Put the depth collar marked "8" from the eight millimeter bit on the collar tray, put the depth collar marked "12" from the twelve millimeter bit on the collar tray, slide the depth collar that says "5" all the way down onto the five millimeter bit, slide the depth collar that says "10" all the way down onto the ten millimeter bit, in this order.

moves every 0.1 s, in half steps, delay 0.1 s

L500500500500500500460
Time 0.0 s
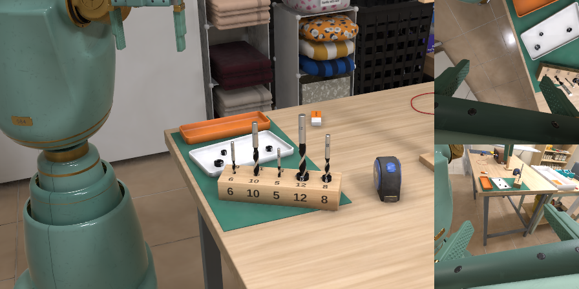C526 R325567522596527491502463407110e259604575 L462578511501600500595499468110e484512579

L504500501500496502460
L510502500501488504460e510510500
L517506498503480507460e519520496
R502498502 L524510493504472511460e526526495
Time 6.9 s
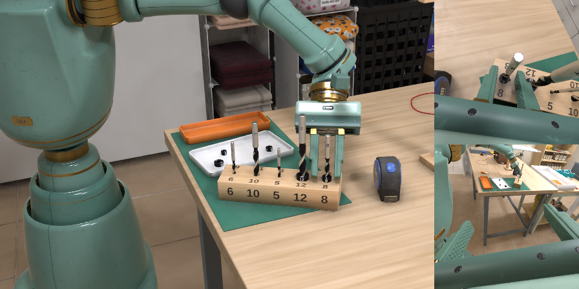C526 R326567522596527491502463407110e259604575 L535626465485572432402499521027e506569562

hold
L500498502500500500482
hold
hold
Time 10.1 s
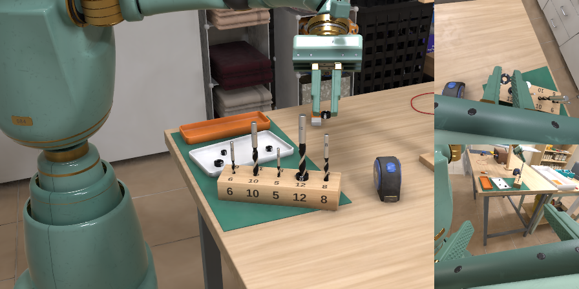C526 R326567522596527491502463407110e259604575 L534595466486572432402500520017e507565566

L461482549500486502500e500456582
L454494559498482502500e487410593
L442498569500478502500e464364590
L436504574500476502500e440346569
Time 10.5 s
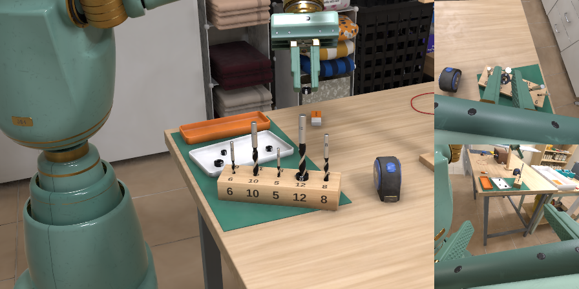C526 R326567522596527491502463407110e259604575 L527589476494572431400500509017e506553582

L436518574500476500500e425356541
L441540571502474500500e422374511
L452562561502474502500e430400472
L462578549500476502500e448430439
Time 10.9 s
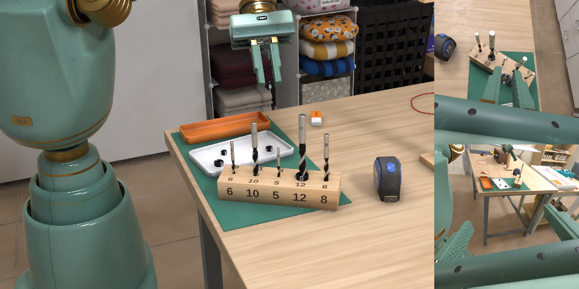C526 R325567522596527491502463407110e259604575 L511595493509572432401500486017e488517589

L473588537500480500500e474466423
L483596531502480498500e497496413
L484598525502482500500e512518410
L484594525500482500500
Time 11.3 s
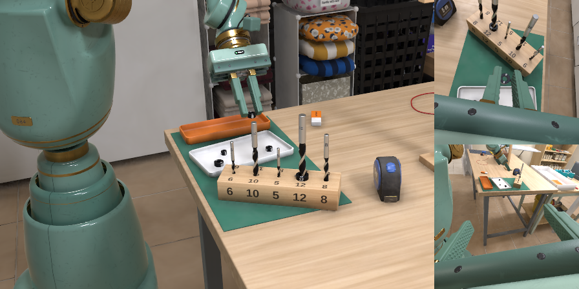C526 R325567522596527491502463407110e259604575 L506613500518573434404499473017e485513576

L487582522500484500500
L490562518500488500500
L493542513500492500500
L496526507
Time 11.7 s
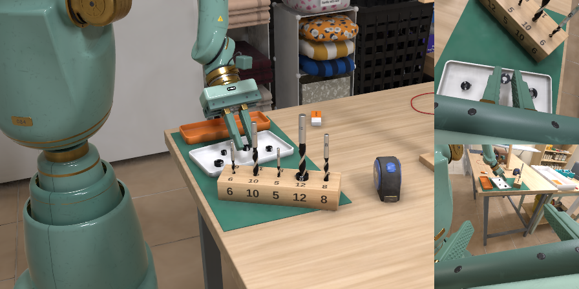C526 R326567522596527491502463407110e259604575 L503632505526573437408499461017e490523560

L498516502
L500510500
hold
L500500500500500500510
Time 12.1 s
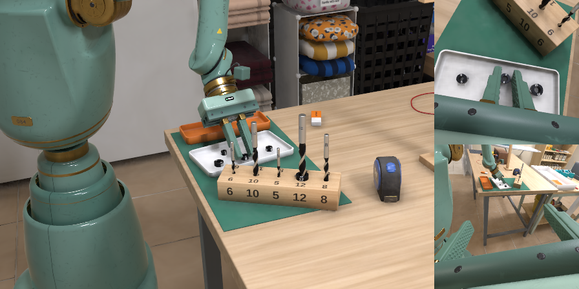C526 R326567522596527491502463407110e259604575 L502635505526573437408499461017e492526559

L500498502500500498509
hold
L500500500
hold
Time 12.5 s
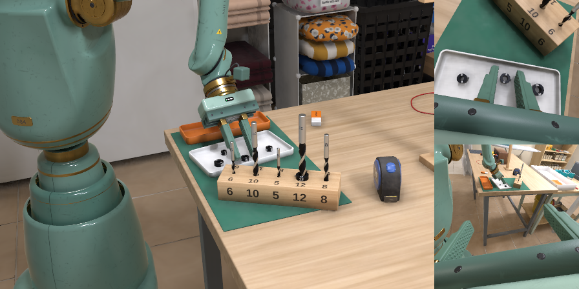C526 R325567522596527491502463407110e259604575 L502635505527573437408500461026e492526558

hold
L500488502
L500476502
L507458497498506502500
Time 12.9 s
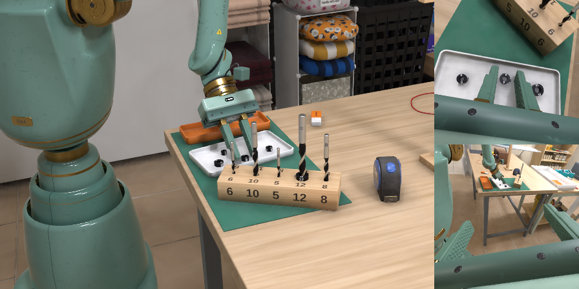C526 R326567522596527491502463407110e259604575 L502634505527573437408500461026e490523559

L519450490496514501507
L536456477496522501500
L546470467496528499500
L549478466496530499500e548560599
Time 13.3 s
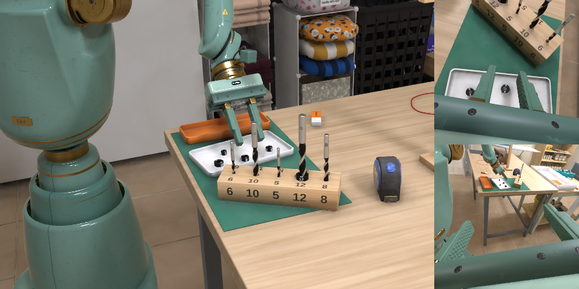C526 R325567522596527491502463407110e259604575 L508624501518571432404499473033e492522573

L546480469496528499500
L546480469494528499500
L546482467494528499500e540618570
L545482465496528499500e528608531
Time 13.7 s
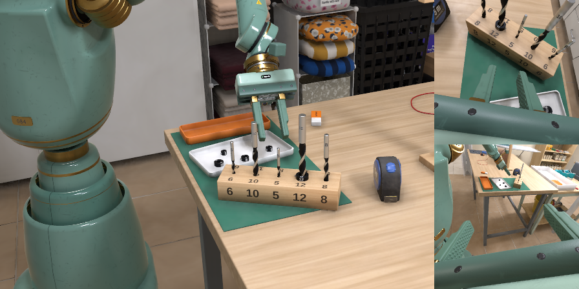C526 R325567522596527491502463407110e259604575 L519620494504568427400499494033e503545593

L546478461496530499500e522598501
L536484457496530501500e518580473
L521498453496526501500
L510504457496518499500
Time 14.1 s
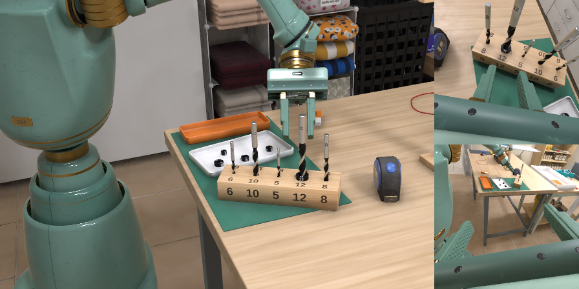C526 R326567522596527491502463407110e258604575 L527617485486566426402499517033e507563588

L501504469497510497500
L497502485498506498500e503522484
L497502493500502500500
hold
